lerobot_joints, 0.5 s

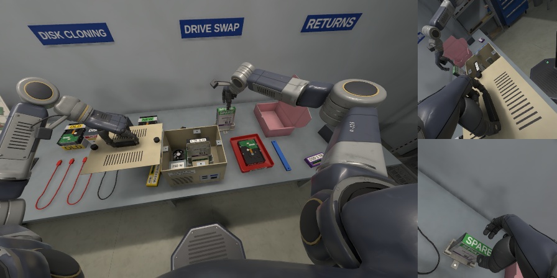R joints 34 93 -99 67 71 -54 44, 675 -207 993, -1 0 -100, 100 -4 -1, 42, tips 15 18 125, 24 76 125, 6 75 125, -10 40 66, -21 39 60. L joints 55 70 -59 84 101 -102 -61, 459 236 1042, 0 0 -100, 3 100 0, 44, tips 16 -7 124, 15 -86 126, 6 -45 63, -10 -43 56, -22 -42 51. Torso joints 601. Base. Head -10 52. Camera 110 -12 1455, 60 -11 -79, -17 -98 0
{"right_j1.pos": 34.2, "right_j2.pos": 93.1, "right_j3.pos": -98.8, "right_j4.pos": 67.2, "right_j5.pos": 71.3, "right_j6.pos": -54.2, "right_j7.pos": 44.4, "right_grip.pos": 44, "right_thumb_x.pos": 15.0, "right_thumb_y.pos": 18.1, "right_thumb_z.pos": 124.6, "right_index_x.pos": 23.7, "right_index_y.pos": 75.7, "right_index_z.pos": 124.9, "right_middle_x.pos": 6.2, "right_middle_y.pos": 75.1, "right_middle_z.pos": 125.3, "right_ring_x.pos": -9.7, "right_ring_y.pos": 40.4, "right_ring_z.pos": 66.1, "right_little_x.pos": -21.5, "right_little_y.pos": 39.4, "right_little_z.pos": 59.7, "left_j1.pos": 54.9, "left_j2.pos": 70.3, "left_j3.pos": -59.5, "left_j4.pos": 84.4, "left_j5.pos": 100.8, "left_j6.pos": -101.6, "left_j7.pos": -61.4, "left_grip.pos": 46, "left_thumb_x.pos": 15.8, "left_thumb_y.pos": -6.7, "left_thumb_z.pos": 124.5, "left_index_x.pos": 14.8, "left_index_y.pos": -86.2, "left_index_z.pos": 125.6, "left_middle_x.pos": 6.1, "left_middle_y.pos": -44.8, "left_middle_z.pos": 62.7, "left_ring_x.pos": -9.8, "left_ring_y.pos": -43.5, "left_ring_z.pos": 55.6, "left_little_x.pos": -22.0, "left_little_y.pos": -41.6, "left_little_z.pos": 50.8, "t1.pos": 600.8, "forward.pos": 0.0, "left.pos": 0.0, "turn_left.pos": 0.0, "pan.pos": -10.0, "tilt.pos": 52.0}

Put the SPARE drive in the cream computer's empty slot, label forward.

{"right_j1.pos": 34.2, "right_j2.pos": 91.4, "right_j3.pos": -99.2, "right_j4.pos": 66.7, "right_j5.pos": 70.1, "right_j6.pos": -52.6, "right_j7.pos": 43.9, "right_grip.pos": 45, "right_thumb_x.pos": 15.1, "right_thumb_y.pos": 17.8, "right_thumb_z.pos": 124.5, "right_index_x.pos": 23.6, "right_index_y.pos": 75.7, "right_index_z.pos": 124.9, "right_middle_x.pos": 6.3, "right_middle_y.pos": 75.5, "right_middle_z.pos": 126.0, "right_ring_x.pos": -9.7, "right_ring_y.pos": 40.4, "right_ring_z.pos": 66.2, "right_little_x.pos": -21.1, "right_little_y.pos": 39.2, "right_little_z.pos": 59.1, "left_j1.pos": 54.8, "left_j2.pos": 70.5, "left_j3.pos": -59.4, "left_j4.pos": 84.3, "left_j5.pos": 101.0, "left_j6.pos": -101.7, "left_j7.pos": -61.3, "left_grip.pos": 30, "left_thumb_x.pos": 16.8, "left_thumb_y.pos": -24.8, "left_thumb_z.pos": 123.4, "left_index_x.pos": 16.1, "left_index_y.pos": -68.7, "left_index_z.pos": 124.5, "left_middle_x.pos": 6.1, "left_middle_y.pos": -44.8, "left_middle_z.pos": 63.0, "left_ring_x.pos": -9.9, "left_ring_y.pos": -43.7, "left_ring_z.pos": 55.5, "left_little_x.pos": -21.5, "left_little_y.pos": -41.3, "left_little_z.pos": 51.2, "t1.pos": 600.9, "forward.pos": 0.0, "left.pos": -0.1, "turn_left.pos": 0.0, "pan.pos": -9.9, "tilt.pos": 52.0}
